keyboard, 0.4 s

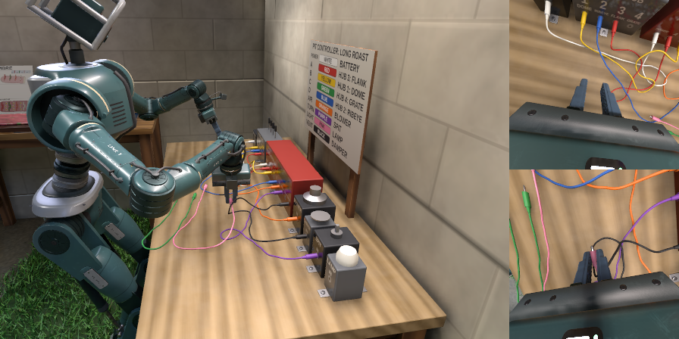R -69 514 954, -3 96 26, 99 -1 13, 11. L -144 448 1406, 41 91 6, 16 -1 -99, 26. Base. Camera 579, 0 40 92, 100 -1 0

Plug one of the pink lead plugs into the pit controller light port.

R> d27 r14 w11 i3 e28 x10
